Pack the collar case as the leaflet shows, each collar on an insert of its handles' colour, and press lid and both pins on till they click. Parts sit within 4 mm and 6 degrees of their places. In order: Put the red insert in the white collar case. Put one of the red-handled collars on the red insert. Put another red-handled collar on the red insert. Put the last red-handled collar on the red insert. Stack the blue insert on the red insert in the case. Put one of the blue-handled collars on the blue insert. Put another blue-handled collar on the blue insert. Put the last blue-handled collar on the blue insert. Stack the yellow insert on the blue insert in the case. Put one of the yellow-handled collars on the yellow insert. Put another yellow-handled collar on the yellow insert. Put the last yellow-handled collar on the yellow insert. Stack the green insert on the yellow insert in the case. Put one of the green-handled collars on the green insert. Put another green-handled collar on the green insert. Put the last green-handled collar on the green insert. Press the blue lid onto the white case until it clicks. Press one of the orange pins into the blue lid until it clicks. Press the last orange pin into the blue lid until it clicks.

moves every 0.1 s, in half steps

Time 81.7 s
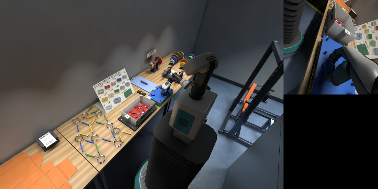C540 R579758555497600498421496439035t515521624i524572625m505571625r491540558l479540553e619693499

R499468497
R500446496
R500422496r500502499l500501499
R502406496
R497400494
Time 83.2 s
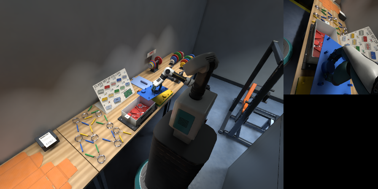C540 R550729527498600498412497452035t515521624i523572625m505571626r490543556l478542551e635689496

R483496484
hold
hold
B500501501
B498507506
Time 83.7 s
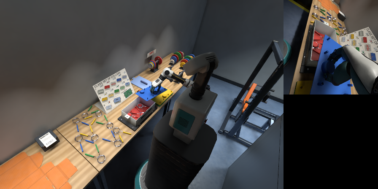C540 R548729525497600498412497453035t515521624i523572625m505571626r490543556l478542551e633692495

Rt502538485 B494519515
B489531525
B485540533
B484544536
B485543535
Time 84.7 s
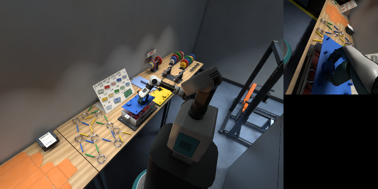C540 R519729487498600498421497438035t514521624i523572625m505571626r490543556l478542551e609691473

hold
hold
hold
R499504489
R502516491499500502500
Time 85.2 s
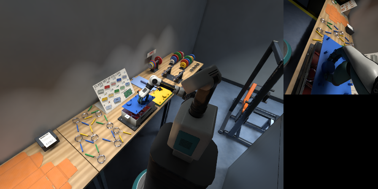C540 R519730487497600498421497438035t514521624i523572625m505571626r490543556l478542551e609692473

R503530490498500503500
R503536490496498505500
R500534490
R499524494
R498514499t503538486m501480491
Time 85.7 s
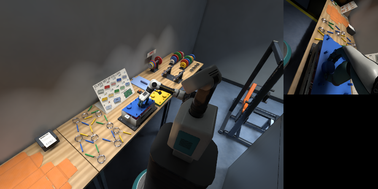C540 R519738486495600495422494438035t514521624i523572625m505571626r490543556l478542551e609696469

R499508502
R499508502
R499512502
R500518500
R498524499
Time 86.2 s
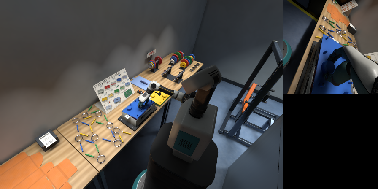C540 R519742487496600495422494438036t513521624i524572625m507571626r490543556l478542551e607699467

R500534497
R500544500
R500552500
R501554498t504540485i498482495m499483493
R501550498505500496500
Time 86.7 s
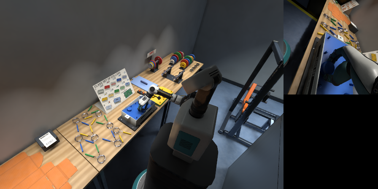C540 R519754487494600495422492438036t514519625i524571625m507570624r490543556l478542551e604705462

R499534494505500496500
R501522493505500496500
R502518494
R501514496504500498500
R501510496
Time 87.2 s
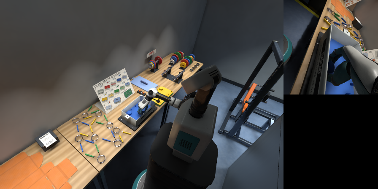C540 R519762486497600498421497438036t514521624i524572625m507571625r490543556l478542551e602709458

hold
Rt505539485i497479494m499481492
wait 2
R501500496t502520495i498489498m499490497
Rt500499500i500499500m500499500
Rt500498500i500502500m500502500
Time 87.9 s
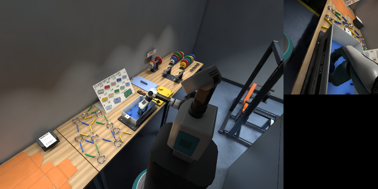C540 R520763486498600499421498438038t514519624i524573626m506572626r490543556l478542551e602710457

R500498497t500496500i500504500m501504500
Rt501490500i500510500m500510500r500499502l500499501
Ri500508500m500510500r500497503l500498505
Rt501496500i500504500m500505500r500498506l500499504
Rt501501500r500499504l501498504
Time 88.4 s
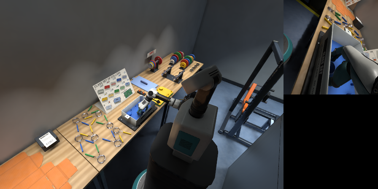C540 R520763486497600499421497438057t514510624i524582626m507583625r490540561l478540555e602710457

R498490499i499499500m500498500l501499504
R500480500497500500500r500500502l501499504
R502456501t500501500r500500502
R502424504r500500502
R497396500500498500500t500512500i500488500m499488500r500500503
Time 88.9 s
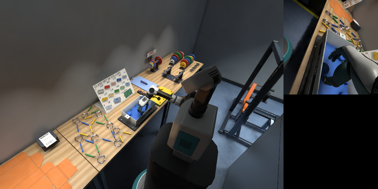C540 R520752487497600497421496438053t515513624i523581626m507581625r490540564l479539559e604705462

R488388499l500500501
R461406495500494500500t500511500i500487500m500487500
R423442491500486500500t500508500m500494500
R403472488497484500500t500502500i500495500m500496500
R411488487498484499500t500503500
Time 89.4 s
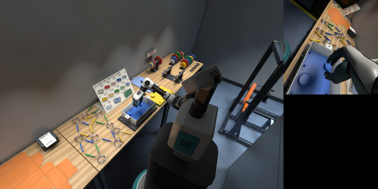C540 R505736486497600496427495431024t515526624i524565626m506566626r490540566l479539560e588706464

R442494490t500502499i500497499m500497499
Rt501509498i500495498m500495498r500500498l500501498
R500496497502498501500t500501500i500501500m501500500r499500500l500501500
Rm500502501
Ri500503501r500500501l500500501
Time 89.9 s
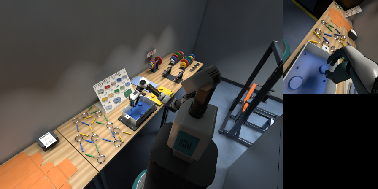C540 R500735485497600496430495429019t515530624i524564625m507564625r490540566l478540559e577707461

B500500501
B504503508
B510507520
B516513534
B522518548
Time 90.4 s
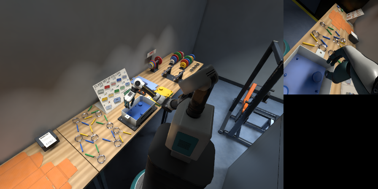C540 R489735480497600496434495425021t515529624i524565625m506565626r490540566l478539560e567707460

B528523559
B531526565
B533528571
R502498499 B533529573
B532528571
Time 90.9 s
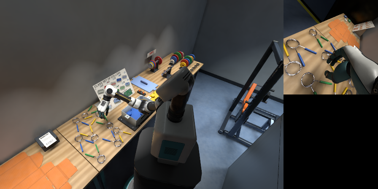C540 R436736445499600496457496410021t515529624i524565625m506565626r490540566l478539560e523707450

B531526568
B527523559
B523519550
B517514537
B511509523
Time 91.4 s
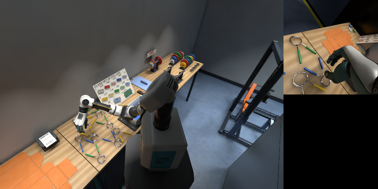C540 R408736414499600496475496403021t515529624i524565625m506565626r490540566l478539560e490707434

B504503509
hold
hold
hold
hold
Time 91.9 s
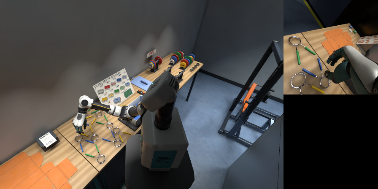C540 R408736414499600495476495403021t515529624i524565625m506565626r490540566l478539560e487707432

hold
hold
hold
hold
R504516500500502500500
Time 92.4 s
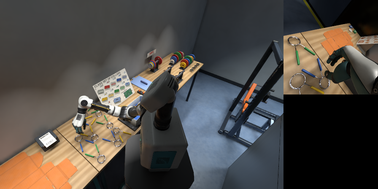C540 R408736413499600496476495403021t515529624i524565625m506565626r490540566l478539560e487707432

R505538502
R507568501502504499500
R506586504503504501500
R505594502
R503586501
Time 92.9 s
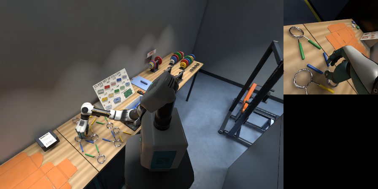C540 R408753414499600496473496404021t515529624i524565625m506565626r490540566l478539560e490711428

R504570499
R501548497
R501522497
hold
hold
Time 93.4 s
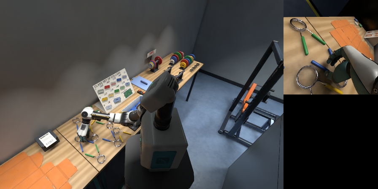C540 R409765414499600496473496404021t515529624i524565625m506565626r490540566l478539560e490713424

R502496499
hold
R502500499
R502504499
R501514497500502500500
R499522498
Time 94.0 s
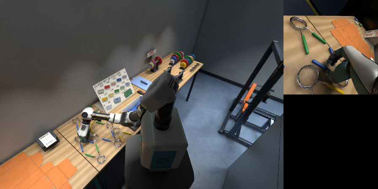C540 R409767415499600496473496404021t515529624i524565625m506565626r490540566l478539560e490713424

R501524497
R502518499
R502510499
hold
R501498497
hold
Rt500505500i500495500m500494500
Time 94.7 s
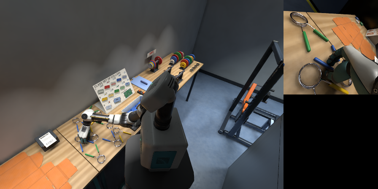C540 R408771415499600496473496404021t515529624i524565625m506565626r490540566l478539560e489713422

hold
Ri500494500m500494500
Rt500504500i500494500m500494500
Rt500504500i500494500m500494500
Rt500504500i500494499m500494499
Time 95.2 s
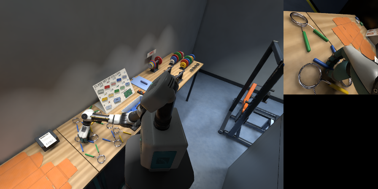C540 R408771415499600496473496404007t515534624i524556626m506557626r490540566l478539560e489713422

Rt500501500m500498499
Rt501509497i499496498m500495497r500500499l501500499
Rt502517494i498494498m499492496r500500497l501500497
Rt502522491i498491496m499490494
Rm499490495r500500497l501500497
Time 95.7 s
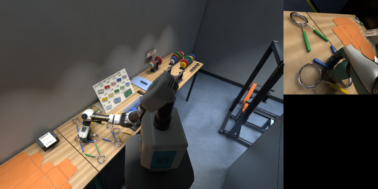C540 R408771415499600496473496404004t515536624i524555626m506555626r490540564l479539558e489713422

Rt502520492i498490496m499489495r500500497l501500498
Rl500500498
Rr500500497l500500498
hold
Rr500501497l500501498
R502488499
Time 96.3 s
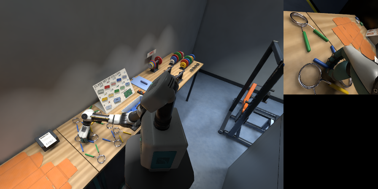C540 R408771415499600496473496404003t515536624i524554625m505555626r490540559l479540554e489713422

R502476499
R501452497r499501498l500501498
R501428497
R502402499
R504388499m500489494r500502499
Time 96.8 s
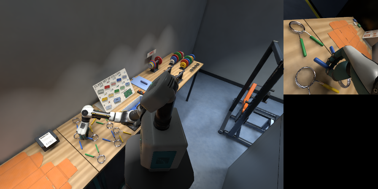C540 R408758415499600497473496404003t515536624i524555625m505555626r490541556l478541551e490712427

R506386500
R513392506500498500500
R535420523500492500500
R561452540500488500500
R585478557499486498500
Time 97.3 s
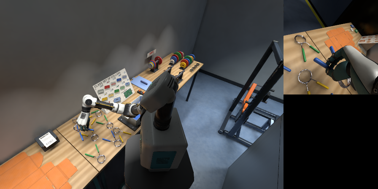C540 R415736419499600497477497403003t515536624i524555625m505555626r490543556l478541551e496705441

R594490564499484498500
R595496565500482500500
R591496561500482500500
R574496550498486501500
R551496536497490499500
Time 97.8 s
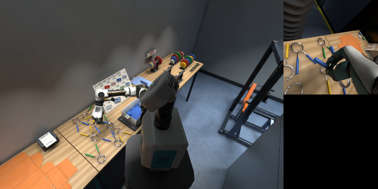C540 R438735435499600497491497400003t515536624i524555625m505555626r490543556l478541551e515678467

R527498519
hold
hold
hold
hold
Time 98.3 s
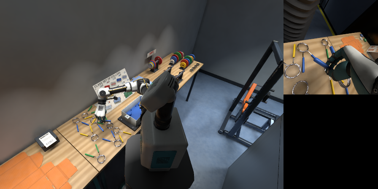C540 R441735438500600496493496400003t515536624i524555625m505555626r490543556l478541551e516670470

hold
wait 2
R499496498 B499499499
R499496498501500502500 B495497497
Ri497489496 B489493493
B482489489
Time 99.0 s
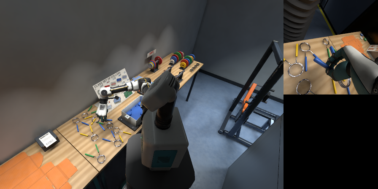C540 R444735441500600497492497400003t515536624i524555626m505555626r490543556l478541551e520669472

B476486485
B471483482
B468480480
B465479478
B463478477
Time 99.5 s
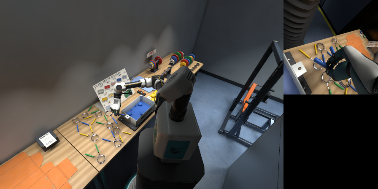C540 R469735458499600497484497401003t515536624i523555626m505555626r490543556l478541551e544669483

B463478477
B463478477
B465479478
B469481480
B473484483
